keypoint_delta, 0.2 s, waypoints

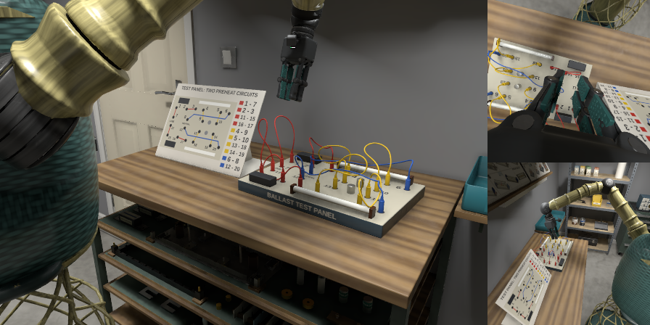R 125 154 1026, -20 95 -22, -73 1 68, 26. Base. Camera 441, -1 33 95, 100 2 0

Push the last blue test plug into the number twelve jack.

R493500495499501501499500502 B500500499
